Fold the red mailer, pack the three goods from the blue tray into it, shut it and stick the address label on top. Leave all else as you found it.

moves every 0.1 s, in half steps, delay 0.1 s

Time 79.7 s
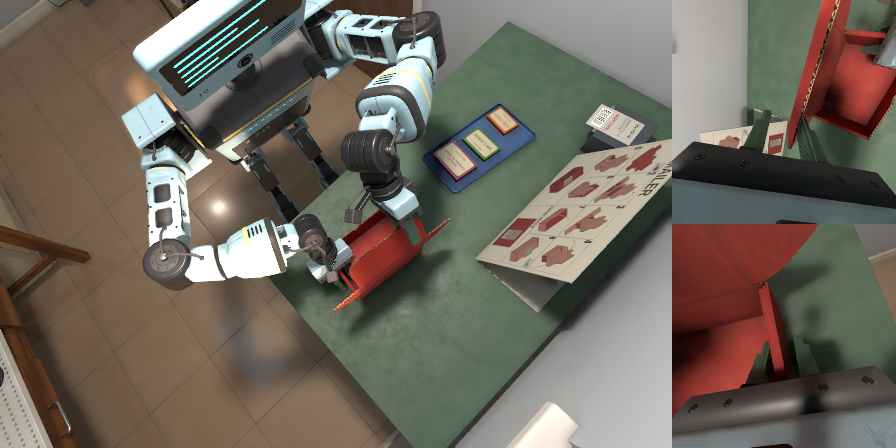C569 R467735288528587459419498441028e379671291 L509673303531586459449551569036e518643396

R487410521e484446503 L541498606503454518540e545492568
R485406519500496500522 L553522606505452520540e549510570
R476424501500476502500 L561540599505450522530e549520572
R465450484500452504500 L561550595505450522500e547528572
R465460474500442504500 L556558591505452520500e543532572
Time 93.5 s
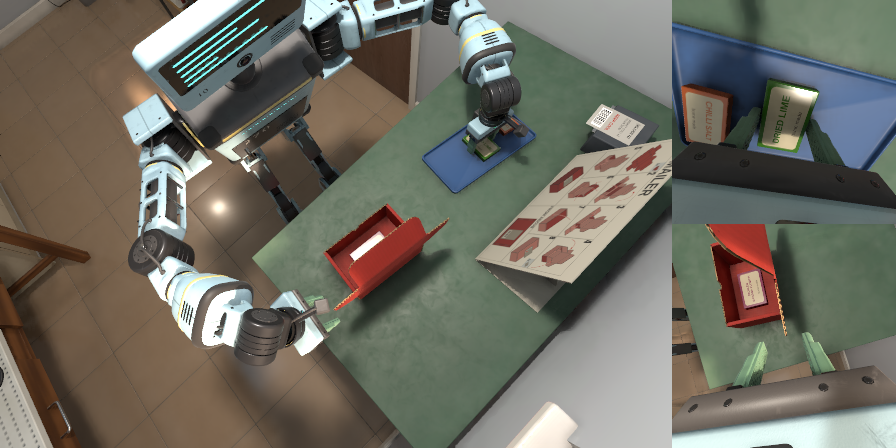C569 R462689267534591526561500420050e380660292 L567738392500600500417500444065e542675463

hold
L500500500500500500495
hold
L500498500
L500484500500500500505
L500468500
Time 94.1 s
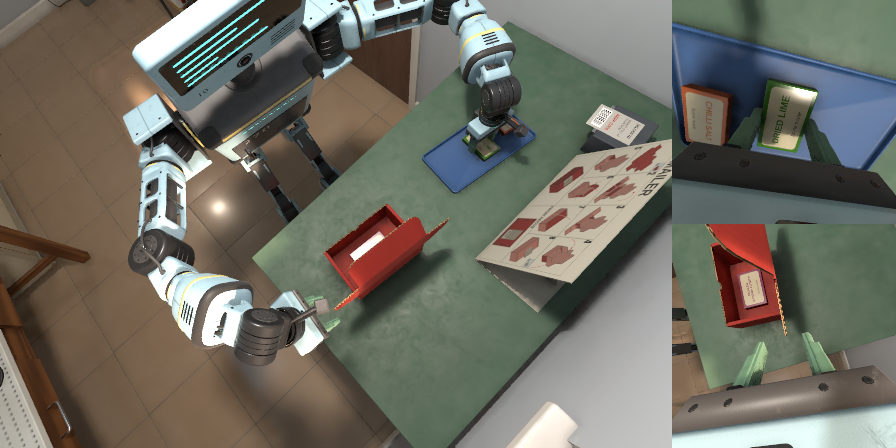C569 R462689267534591526561500420050e380660292 L567738392500600500417500444059e542675463

L500446500e500478502
L500432500
L500452500
L500484500
hold
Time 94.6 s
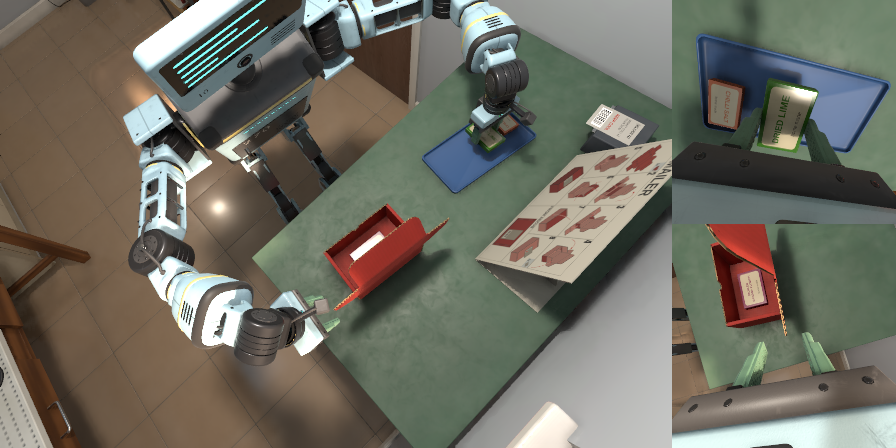C569 R462689267534591526561500420050e381660292 L567726392501600500417500444059e542671464

hold
L475466469500524500500
L445436439500548500500
L426442417500556500500
L418468408500556500500e504478422
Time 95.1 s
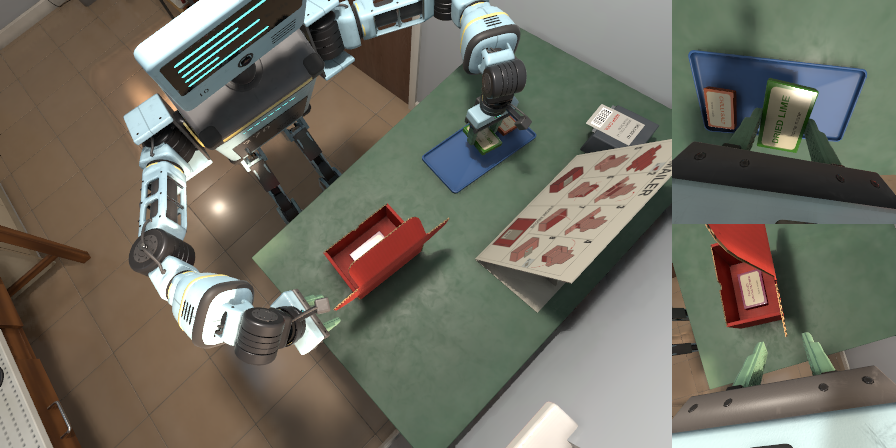C569 R462689267534591526561500420050e381660292 L561719385500600500409500459059e543669459

L411484404500558500500e500476416
L411492406500556500500
L407496406500556502500
L408500408500556502500
L408502408498556500500e477492403
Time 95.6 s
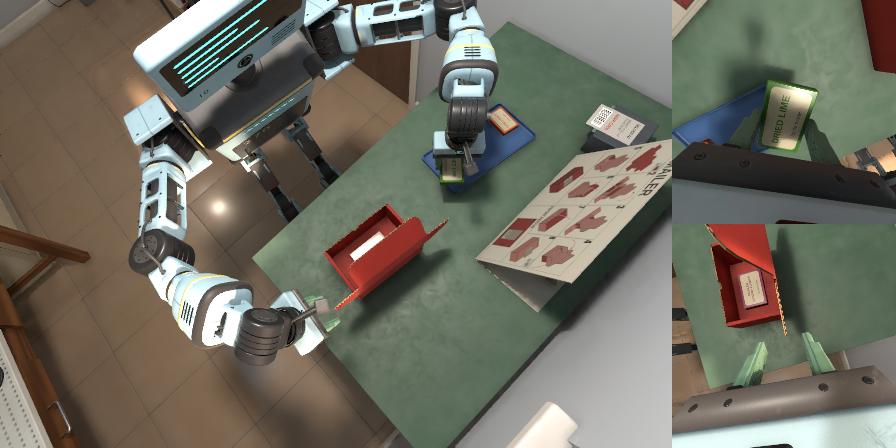C569 R462689267534591526561500420050e381660292 L540714362500600500400500507059e542664435

L408502408498554500500e469492401
L406502408500556500500e461496400
L404506412500556500500e453500400
L404504412498556500500e445498402
L402506415498552500500e438500407
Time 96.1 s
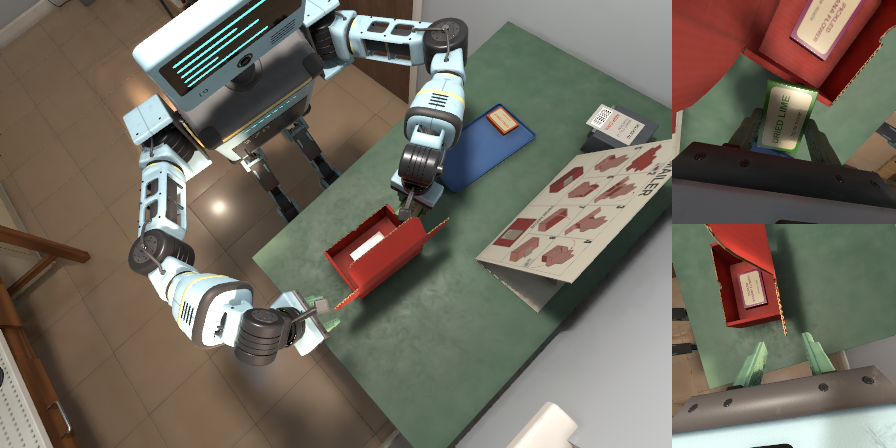C569 R462689267534591526561500420050e380660292 L513714334500600501421500561059e533663407

L410512426498530500500
L419520438500510500500
L442526455
L463532470498500500500
L477540483
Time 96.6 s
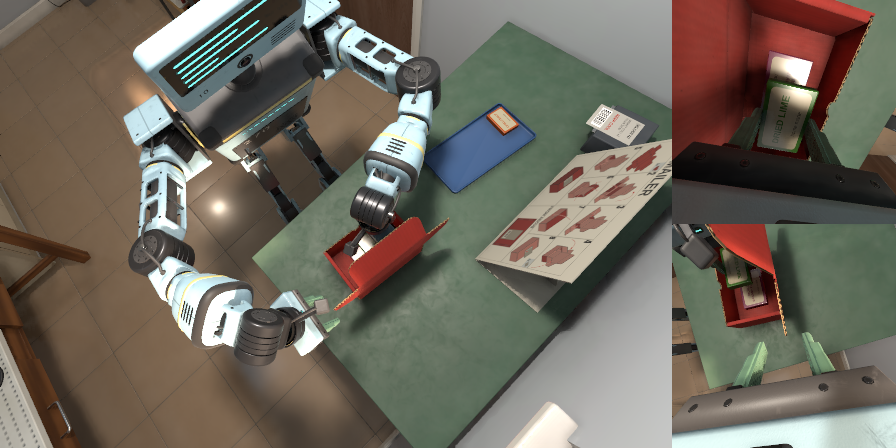C569 R462689267534591526561500420050e381660292 L490718315500600501439499579059e517665386

L486546491
L494550494e496520494
L496550496
L498536498
L500522500500500500510
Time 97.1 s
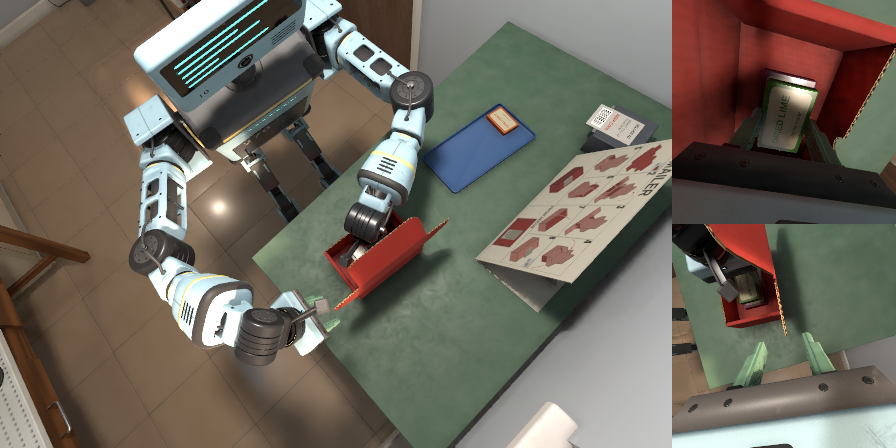C569 R462689267534591526561500420050e381660292 L486730312500600500439500579059e514671383

L500510500500500500508
hold
hold
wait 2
L500488500
L500470500
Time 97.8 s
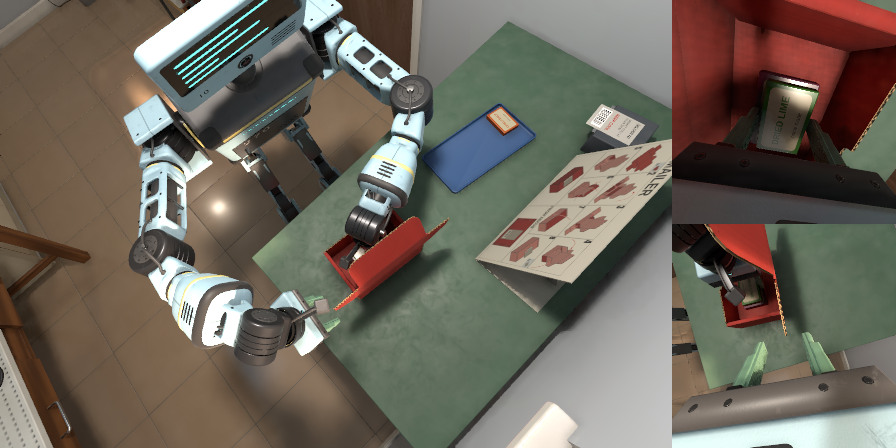C569 R462689267534591526561500420050e381660292 L486734312500600500439500579067e514673382

L502438500
L508412506500498500500e502448508
L538418532500484500500
L573444563500470500506
L594470580500464500500
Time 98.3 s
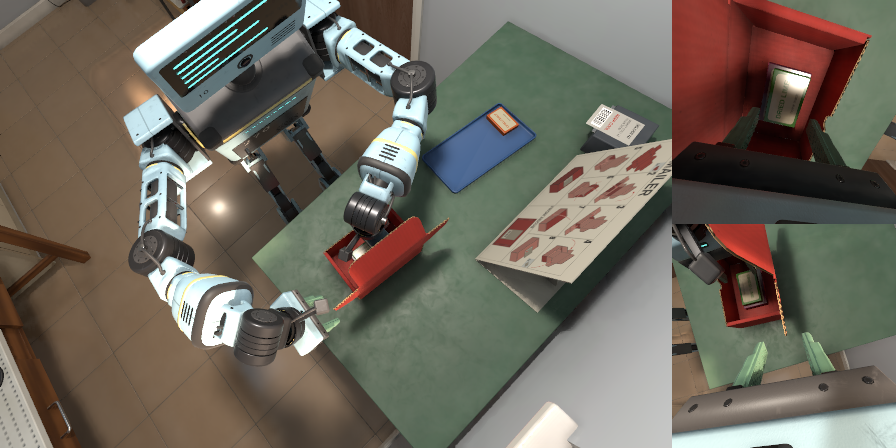C569 R462689267534591526561500420050e381660292 L489717315500600500435500576067e517664386

L596482586502462500500e568490591
L594490586502462502500e561490595
L594494586502462500500
L594498588502462500500
L594500590500462500500
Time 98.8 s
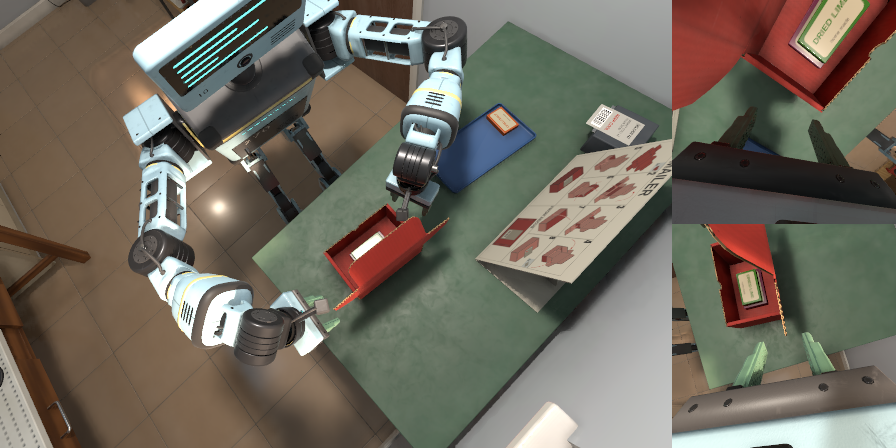C569 R462689267534591526561500420050e380660292 L512712336500600500414500551073e535661411

L592502590500462500500e531506599
L592502590502462500500e523506595
L592502588502464500500e516510591
L592504590500464500500e510512588
L590508590500462500500e504512586
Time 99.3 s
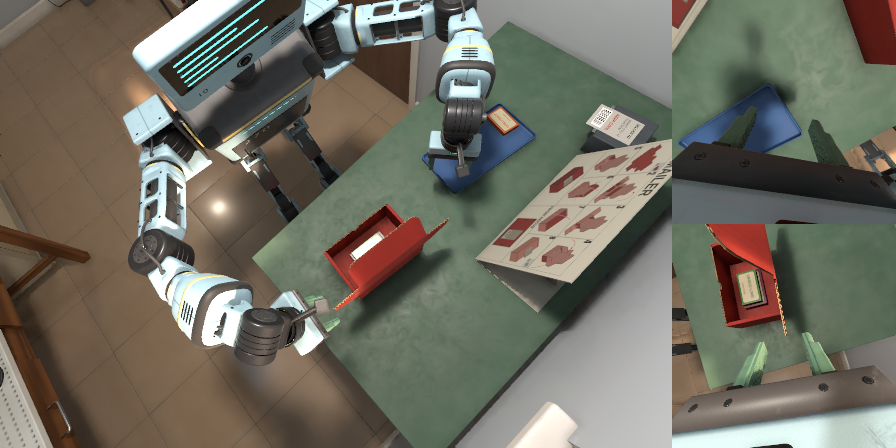C569 R462689267534591526561500420050e380660292 L538712360500600500402500517073e543664439

L590510592502462500500e500514578
L588506590500464500500e495512574
L588510592500464500500
L588514592502462498500
L586518592502462498500
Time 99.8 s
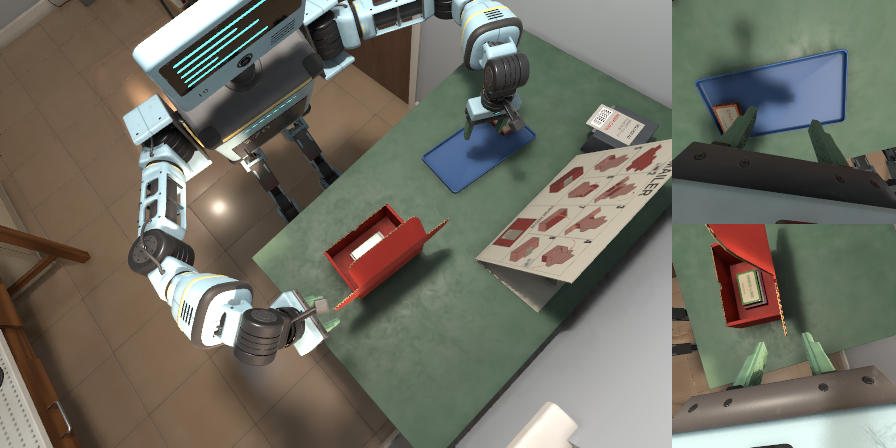C569 R462689267534591526561500420050e380660292 L565715388499600499402499478073e542668461

L584528590500462500500
L574536581500466500500
L546526550500480498500
L517508515500494498500
L500498498
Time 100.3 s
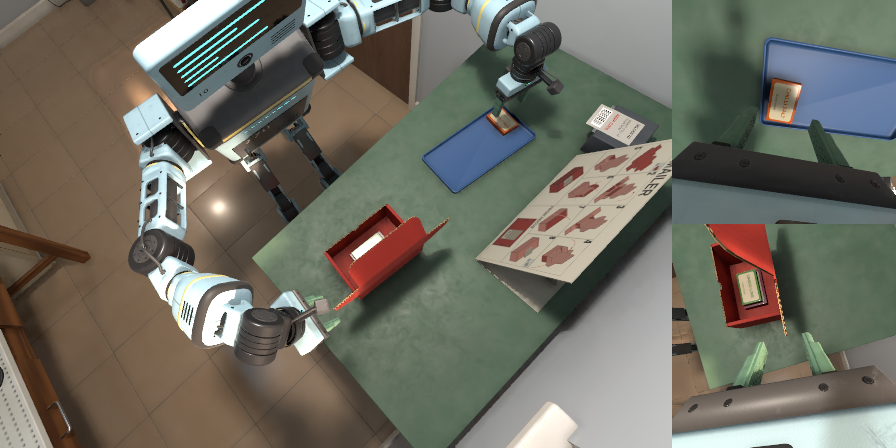C569 R462689267534591526561500420050e380660292 L584722410500600500413500450073e540672472

hold
hold
hold
L496534496500498500495
L492566494e502508502
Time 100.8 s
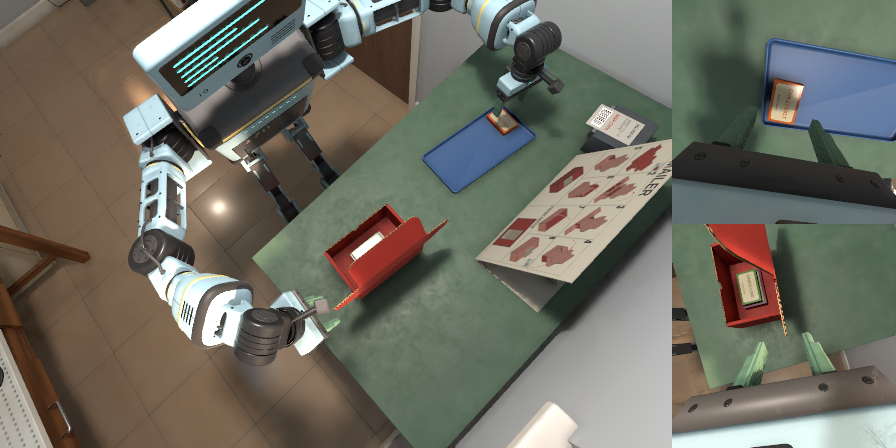C569 R462689267534591526561500420050e380660292 L584722410500600500414500450073e540672472

L494568498
L498548498
L498532500
L498520500
L494510496
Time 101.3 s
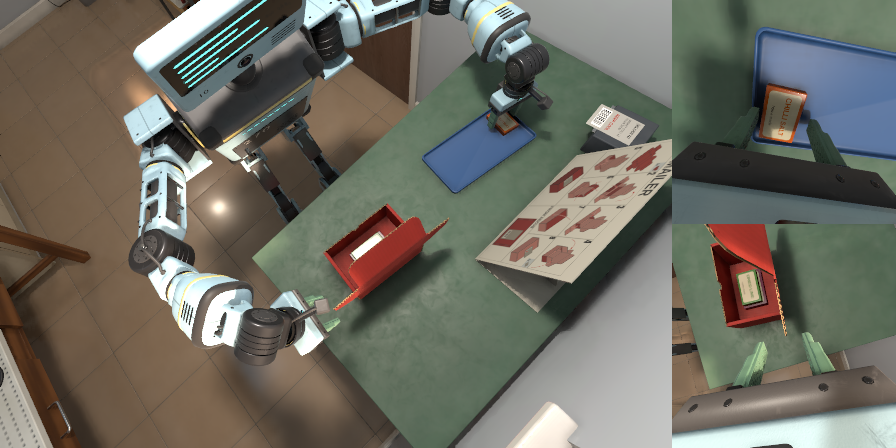C569 R462689267534591526561500420050e381660292 L583736409500600500414500449068e540675472

L488504493
L490504492500500500497
L496506496
L498506500
hold
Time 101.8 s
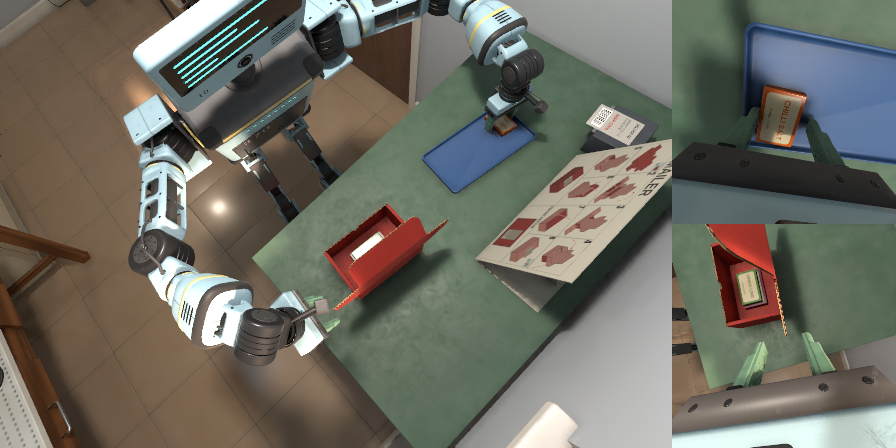C569 R462689267534591526561500420050e381660292 L581738408500600500414500449065e540675472

hold
L500500500500500500495
hold
L500500500500500500495
hold
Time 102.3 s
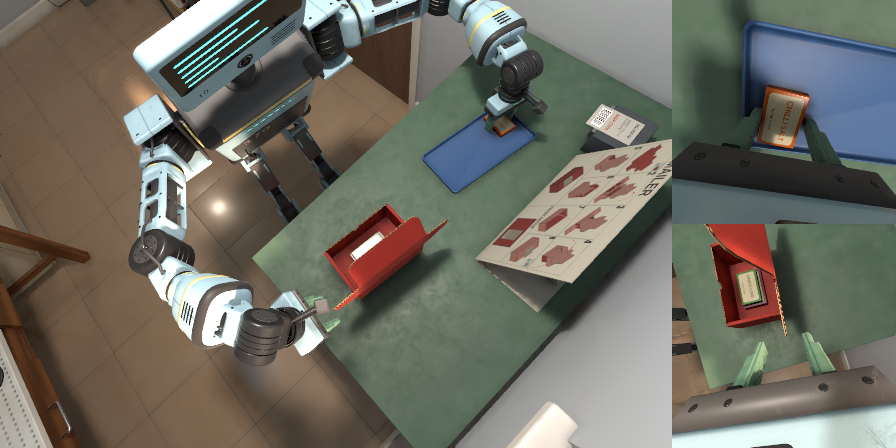C569 R462689267534591526561500420050e381660292 L581738408500600500414500449060e540675472

L500500500500500500495
hold
L500500500500500500495
hold
L502498500
L502484500
L500468498
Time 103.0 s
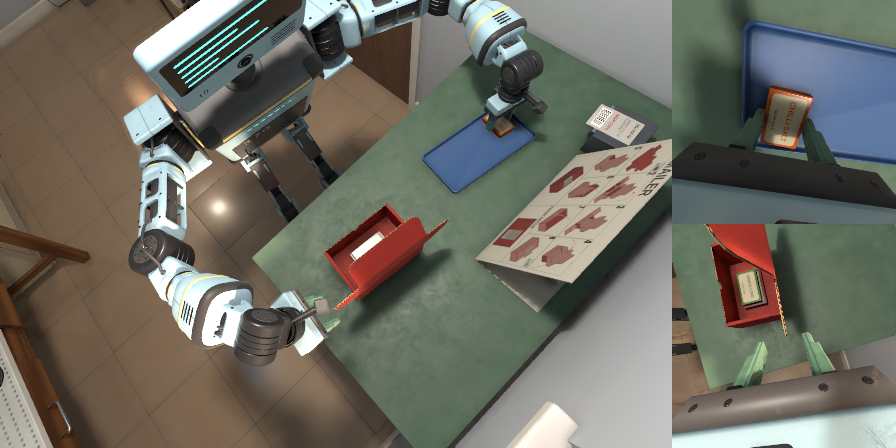C569 R462689267534591526561500420050e381660292 L581738408500600500414500449051e540675472

L498444500
L498432500
L500454500
L500486500
hold
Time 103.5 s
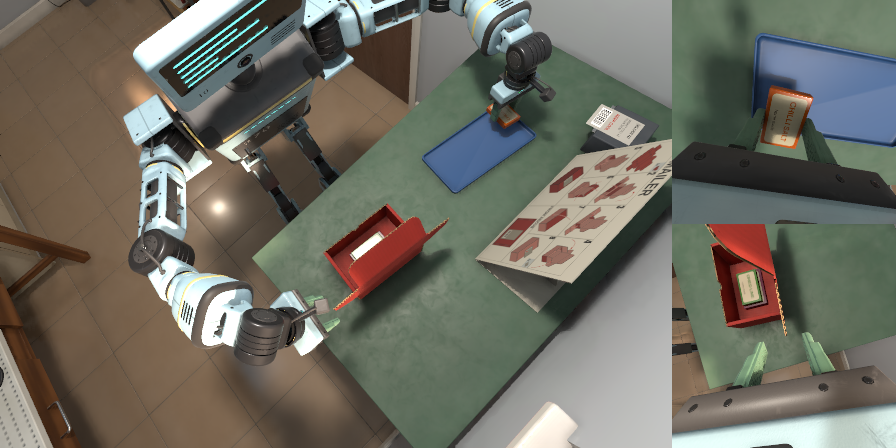C569 R462689267534591526561500420050e381660292 L581726408501600500414500449051e540673472

hold
L475470471500518500500
Re502500500 L447442440500536500500e509476470
L430446419500542500500e510474455
L422468412500542502500e511478443
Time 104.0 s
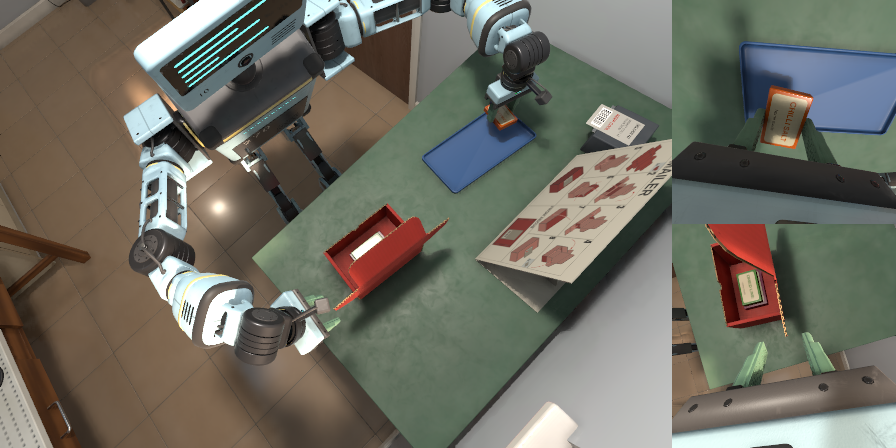C569 R462689267534591526561500420050e381660292 L576719402500600500408500461051e541671469

L420484412502542502500
L418488410500542500500
L416492410498542500500
L416496410500542500500e502488424
L416498410500542500500e498484416
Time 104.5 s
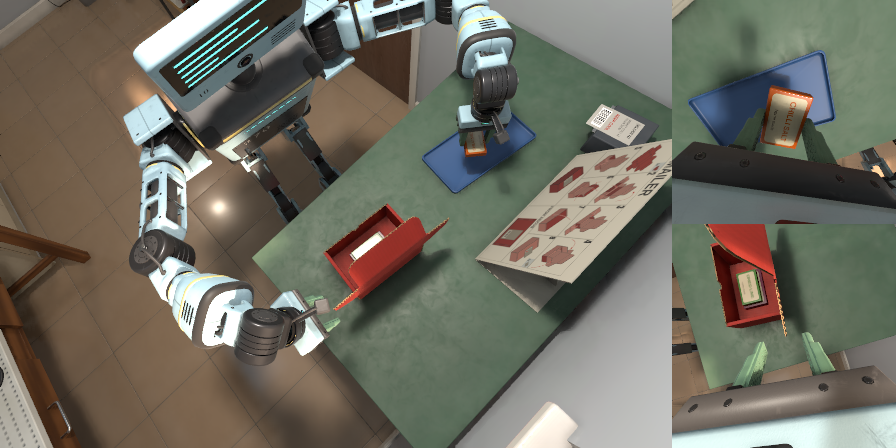C569 R462689267534591526561500420050e381660292 L554714377500600500400500500051e543666452

L416498410500540502500e494488414
L416498412498540502500e488490412
R500500500 L414502414498542500500e482490407
L412504416500542500500e476494407
L412500412500542500500
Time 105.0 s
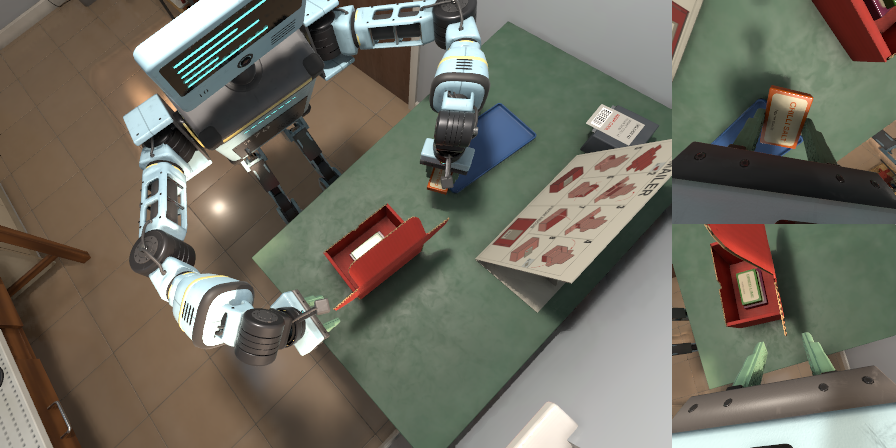C569 R462690267533591526561500420050e381661292 L531714353500600501408500539051e541663427

L412504416500542500500
L412504416498542500500
L412504418498540500500e448500408
L410506420498538500500e440496411
L413510428498524500500e440504423
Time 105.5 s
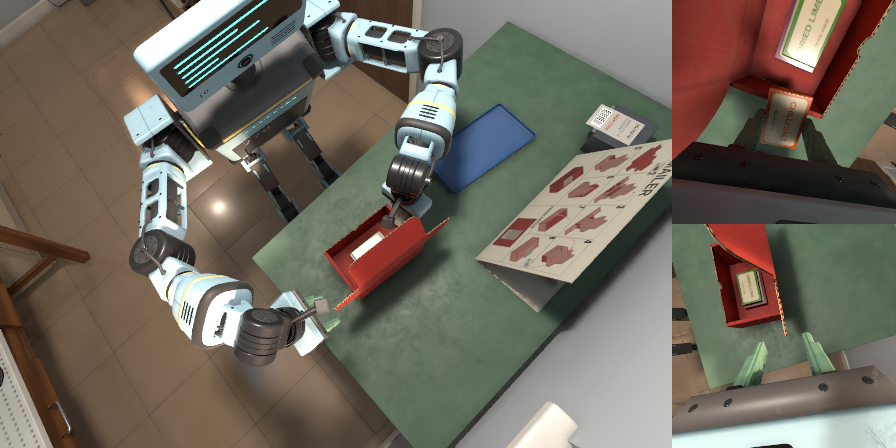C569 R462689267534591526561500420050e381660292 L507715329500600501431500572051e529663401

L419518438e441508431
L438528453
L456536468
L477550483
L490554490
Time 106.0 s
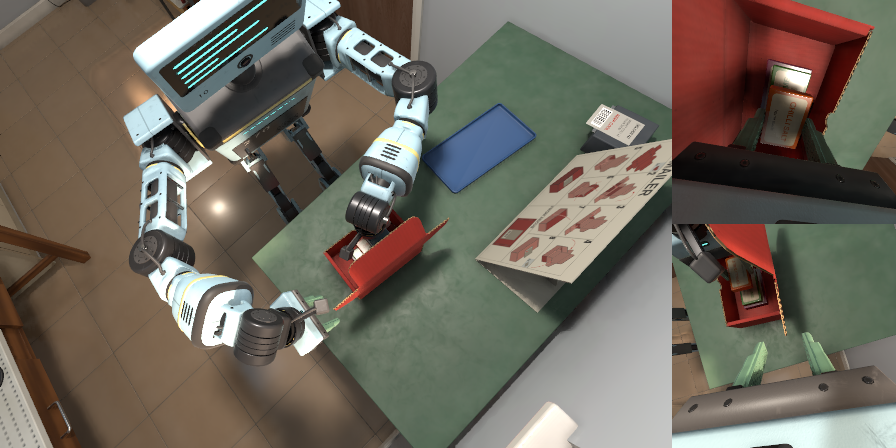C569 R462689267534591526561500420050e381660292 L488721313500600500439500579051e515666384

L494540496
L498522500500500500510
L500510500500500500508
hold
hold
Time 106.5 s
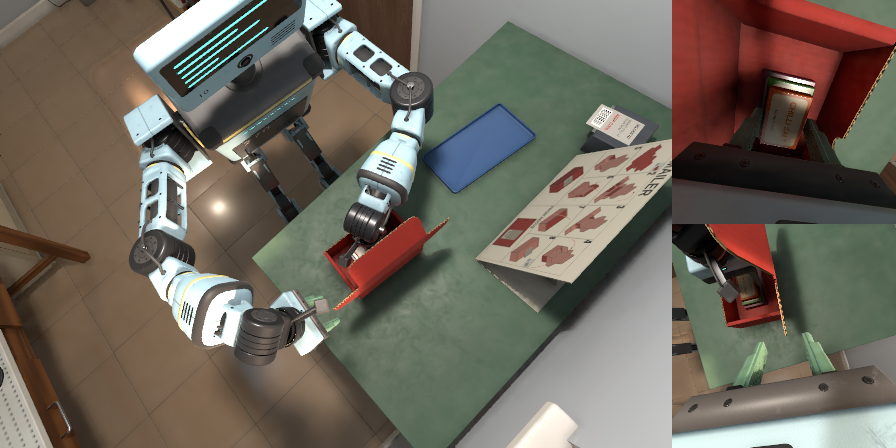C569 R462689267534591526561500420050e381660292 L486730312500600500439500579061e514671383

hold
hold
hold
L500454500e498470502
L506412506500500502495e505448512
L538422532494500508500
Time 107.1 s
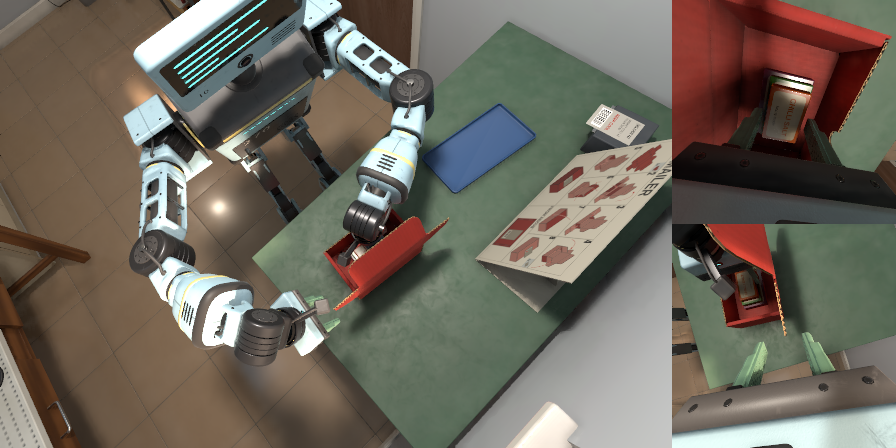C569 R462689267534591526561500420050e381660292 L486723312500600500439500579059e514669383

L573456563489500515496
L593460572487500519500
L593452566487500519500e573500603
L591442554487500519500e554494592
L590436540487500519500e540494578
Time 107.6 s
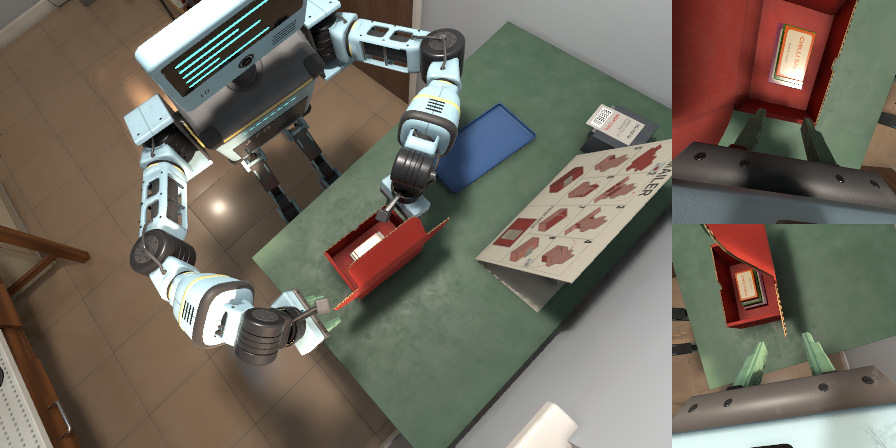C569 R462689267534591526561500420050e381660292 L507708328486598489439500579050e532665404

L593430524487500519500e523492553
L590428502487500517500e509492524
Re502496500 L573446469489500517500e491492480
L557468439489500515500e475494445
L535486444492500510500e473498447
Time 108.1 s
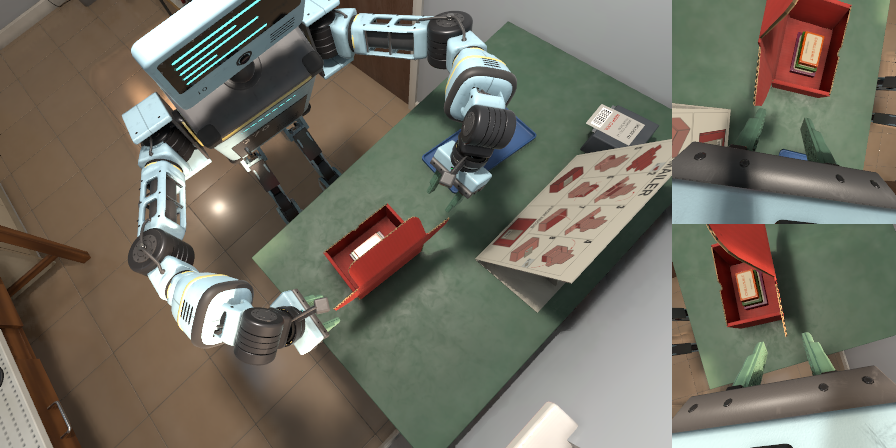C569 R462689267534591525561500420050e380660292 L530691328469592477439500579050e537662415

L513494473
L502498494
hold
hold
R506514504 L494516494
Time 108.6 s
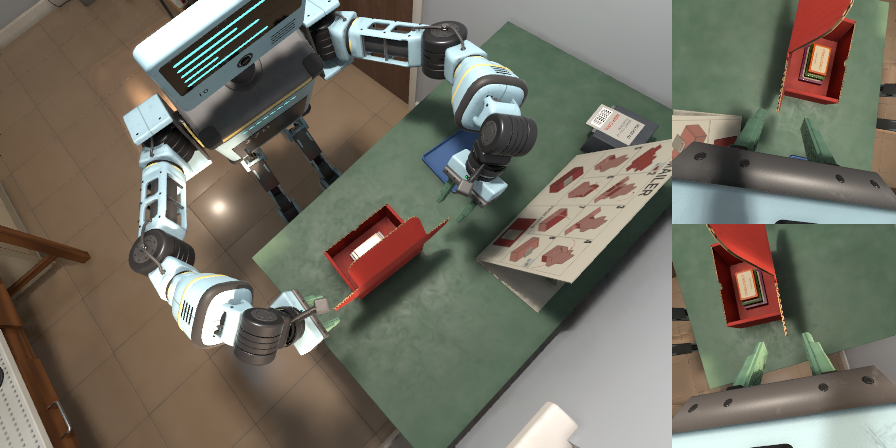C569 R462689267534591525561500420050e381660292 L533690323466591474439500579050e533662407

R512536509 L488536491
R519550511504500504500 L483550485504500502500
R523552511510500508500 L485552481508500508500
R518538507508498506500 L489540482508500508500
R508518502504500504500
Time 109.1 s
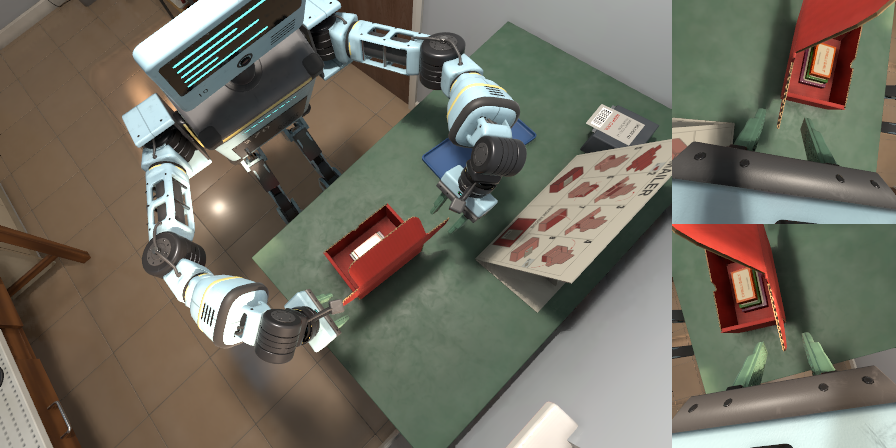C569 R466699269531590530561506421050e384665293 L529700319463590478439494579050e532667404

hold
R498498502500500500460 L500498502500500500460
R500500500500500500460 L500500500500500500460
R500502500500500500460 L500502498500500500460
R500502500500500500467 L500500500500500500467
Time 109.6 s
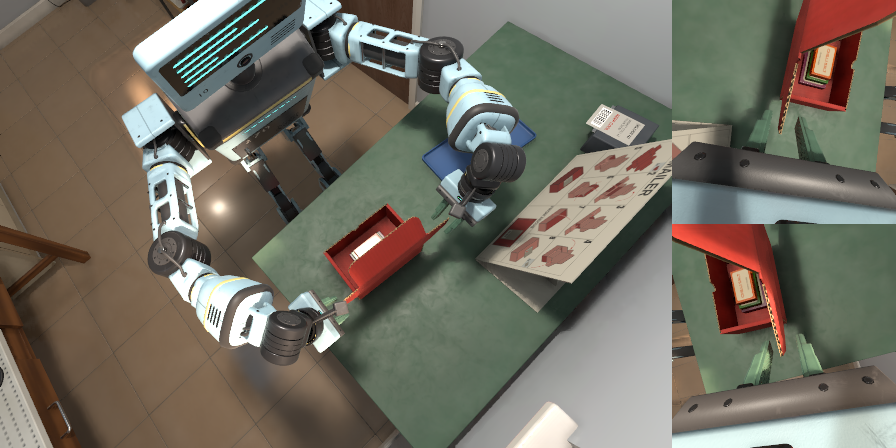C569 R467700269530590531560507421026e387666293 L529701318463590479439493579026e531668402

hold
hold
hold
hold
R494498508496520498500 L492498508498480496500
R489496519494542498500e423490478 L485498517496458494500e535492564
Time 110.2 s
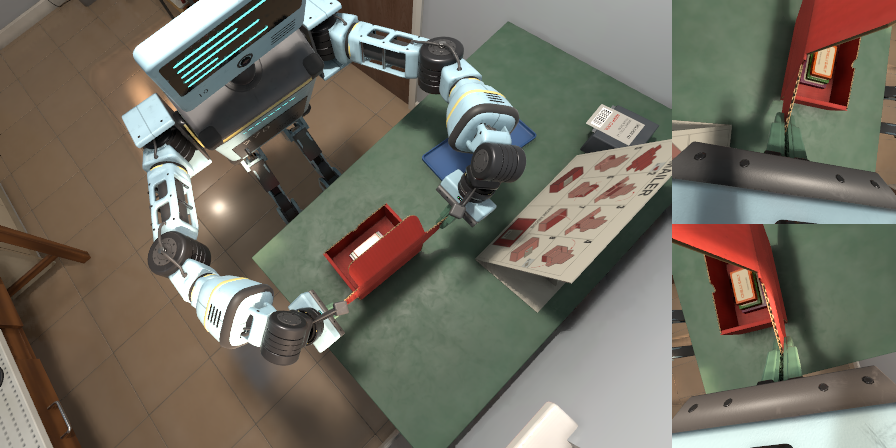C569 R466700270530591530559507420002e387666293 L529701319464591478437493577002e531668402

R485496527494550498500 L477498521496450494500
R486496533494558496500 L473498521494442494500
R488498537494566494500 L469500521492434494500
R492498540494568494500 L465504518492432496500
R496500540496568494500e472466505 L465504514492434498500
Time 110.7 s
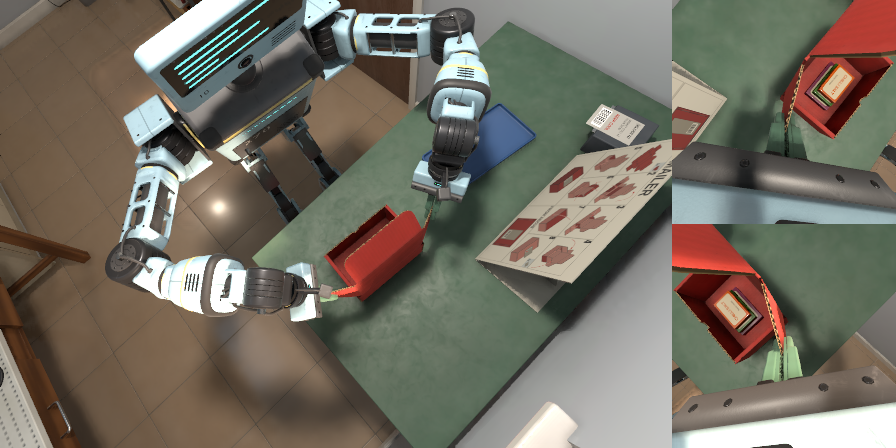C569 R463701277543590505515498401002e365663289 L523701323485590460408502539002e539665420

R502502538498568492500 L464506510492434498500e498474508
R506504536500568492500 L464508506492434498500
R510504536500568490500 L464508500490432498500
R512510535499568488500 L464512498490432500500
R517506531501568488500 L466510492488432501500
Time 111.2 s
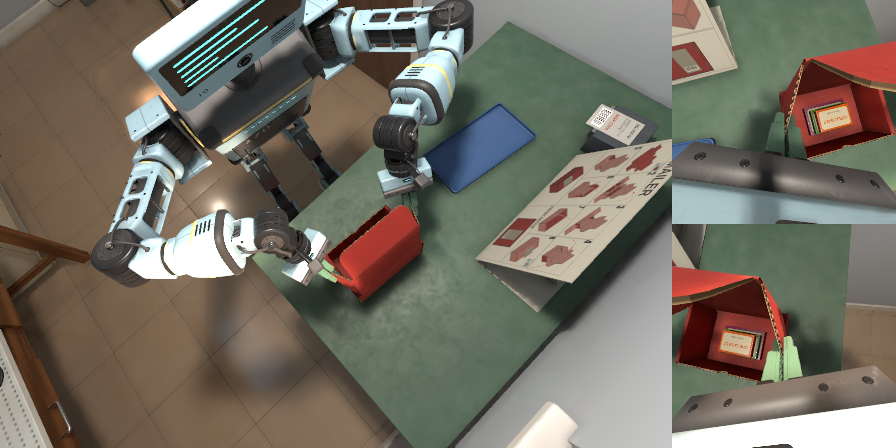C569 R464702287542586471451495413002e365655291 L513702326516586452403504475002e538660420

R519508529501566486500 L468510492486434501500
R507516526489544478500 L476520499476456493500e480498461
R491524522475516473500 L483528513467484480500
R485528521469502473500 L487534519465498474500
R487530517469500473500 L491536516465500474500
